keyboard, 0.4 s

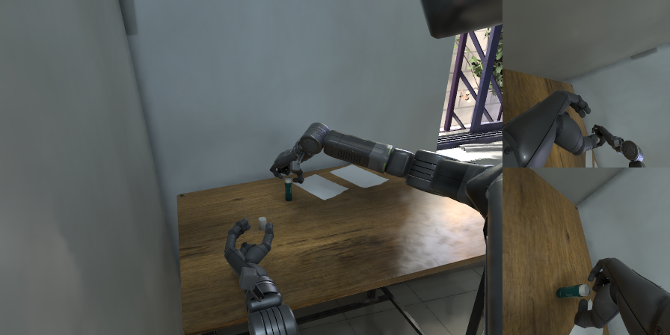R 91 473 953, 13 94 32, -83 -7 55, 23, tips 16 20 106, 17 73 107, 6 44 75, -10 40 66, -21 39 59. L -18 385 562, 39 -28 88, 88 -15 -44, 42, tips 15 -19 124, 23 -75 125, 6 -75 125, -10 -40 66, -22 -39 60. Camera 543, -3 40 92, 100 8 0

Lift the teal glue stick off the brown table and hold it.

R> f6 s1 x9 thumb 1 5 0 index 1 -7 0
